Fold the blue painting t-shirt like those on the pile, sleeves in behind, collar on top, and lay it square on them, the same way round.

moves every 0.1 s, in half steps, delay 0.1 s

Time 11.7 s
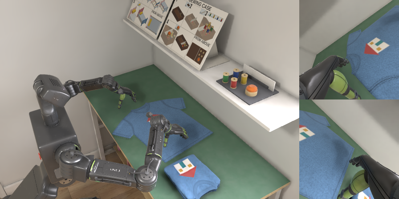C537 R515790548500600500580500560096t515488623i521606624m504606625r487607622l472604602e481757459 L449790636499600497421497439096t515512623i521394624m504394625r487393622l472396602e360766646

L514500485504502498500e517496499
R498498499 L508498491504502498500e509492501
L502498492
hold
hold
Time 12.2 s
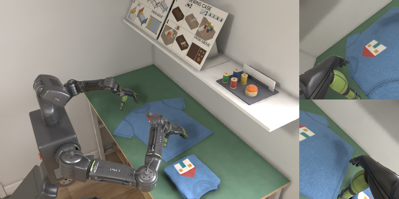C537 R515790548500600500580500560096t515488623i521606624m504606625r487607622l472604602e481757459 L452790633500600500420500440096t515512623i521394624m504394625r487393622l472396602e364764646

hold
hold
hold
L498496499
L497494498
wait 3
R499504497t500509501i500491501m500490500r500491500l500493504 L500504500t500491501i500509501m500509500r500510500l500507504
R499508497t500512501i500488501m500488500r500488500l500491505 L499508497t500489501i500512501m500512500r500512500l500509505
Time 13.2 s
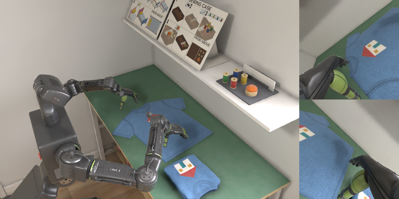C537 R515790548500600500580500560096t515488623i521606624m504606625r487607622l472604602e481757460 L451790633500600500420500440096t515512623i521394624m504394625r487393622l472396602e363764647

R498512499t500513501i500486501m500488500r500488500l501491504 L499512497t500487501i500514501m500512500r500512500l501509504
R498514499t500512500i500489500m500488500r500488500l501490504 L498514499t500488500i500511500m500512500r500512500l501510504
R498516499t500504500i500499500m500499500r500493500l500495502e499502497 L498516499t500497500i500501500m500501500r500506500l500505502
R499518497t500516500i500493500m500496500r500494500l500495502 L498518499t500485500i500507500m500504500r500506500l500505502
R499518497t500503500i500499500m500499500r500496500l500496501 L499518497t500496500i500504500m500505500r500504500l500504501
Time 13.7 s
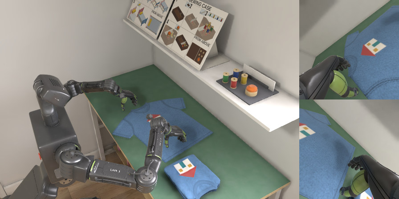C537 R515794548500600500580500560069t515505624i521588626m504590625r488589622l472591609e481758459 L451794633500600500420500440070t515495624i521412626m504410625r488411622l472409609e362765646

R498520499t501516499i500491500m500494500 L499520497i500503500m500505500
R498520499t500497500i500499500 L499520497t500499500i500500499m500501500
R498520499t500507500i500496500 L498518499t501486499i500507500m500502500
R499520497t499493500i500502500m500498500 L498518499t500501500i500500499m500501500
R499518497m500499500 L498518499i500499500m500502500
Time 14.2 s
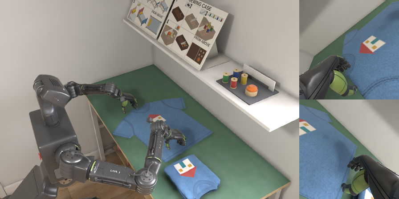C537 R515800548500600500580500560055t515514625i521583626m504585625r488585622l472587610e480760459 L451800633500600500420500440057t515487625i521416625m504413625r488415622l472413610e361767646

R499516497 L500516500i500497500
R497516498t500497500 L498516499
R498514499 L499512497t500501500
R498510499 L499510497
hold
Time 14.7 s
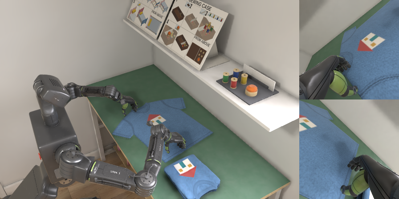C537 R515805548500600500580500560060t515509624i521585626m504585625r488585622l472587610e480763458 L452805633500600500420500440060t515491625i521416625m504415625r488415622l472413610e360769645

hold
hold
R498502499 L499500497
R498506499 L499504497
R498508499 L500508496
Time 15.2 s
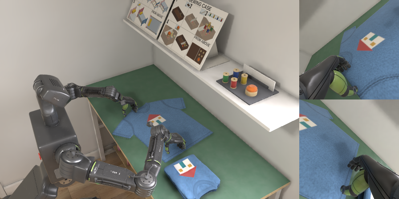C537 R515806548500600500580500560060t515509624i521585626m504585625r488585622l472587610e480763458 L452806633500600500420500440061t515491625i521416625m504415625r488415622l472413610e360769645

R498508499 L502510497
R498510499 L502510497
R498510499 L500508496
R498508499 L500506496
R498504499 L500504496
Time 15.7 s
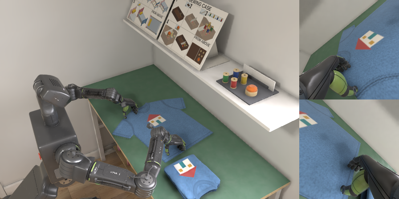C537 R515809548500600500580500560060t515509624i521585626m504585625r488585622l472587610e479765458 L452809633500600500420500440061t515491625i521416625m504415625r488415622l472413610e361771645

R500502500 L500504496
R500500500 L499504497499500502500
hold
hold
R498500499
L498502496t501499500
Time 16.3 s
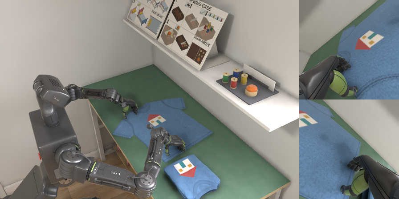C537 R515810549500600500580500560060t515509624i521585626m504585625r488585622l472587610e479765459 L452809633500600500420500440061t514491624i521416625m504416625r488415622l472413610e361771644

R498502499
R499504497 L499502497
R499502497 Li500499500
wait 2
Rt500505500i500496500m500495500r500495500l500496500 Lt501495500i500505500m500505500r500505500l500504500
hold
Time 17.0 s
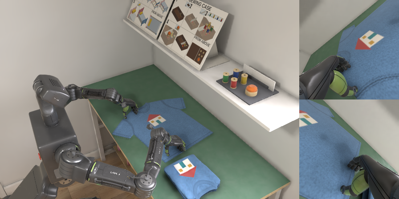C537 R515810549500600500580500560060t515509624i521585626m504585625r488585622l472587610e479766459 L452809633500600500420500440060t515491624i521416625m504416625r488415622l472413610e361771644

Rm500495500r500495500 Lt500495500i500505500r500505500
Rt500505500i500496500m500495500r500495500l500497499 Lt500496500i500505500m500505500r500505500l500503499
Ri500495500m500495500r500495500l500497500 L498502496t500496500i500505500m500505500r500505500l500503500
Rm500495500r500495500l500496500 Lt500496500i500505500m500505500r500505500l500504500
Rt500505500i500495500m500495500r500495500l500495500 Lt500495500i500505500m500505500r500505500l500505500
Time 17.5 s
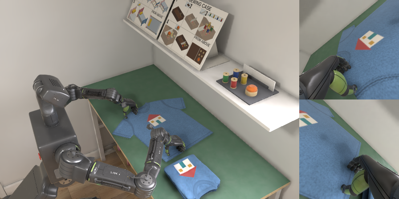C537 R515810549500600500580500560052t515512624i521580626m504578625r488577622l473581609e479766459 L452809633500600500420500440051t515487625i521421625m504421625r488423622l473419609e361771644

Ri500494500m500495500r500495500 Li500505500m500505500r500505500
Rt500505500i500494500m500494500r500495500l500496500 Lt500495500i500505500m500505500r500505500l500504500
Rt500505500i500493500m500494500r500495500l500495500 Lt500495500i500505500m500505500r500505500l500505500
Rt500505500i500493500m500494500r500495500l500495500 Lt500495500i500506500m500505500r500505500l500505500
Rt501506500i500493500m500494500r500495500l500495500 Lt500494500i500506500m500505500r500505500l500505500
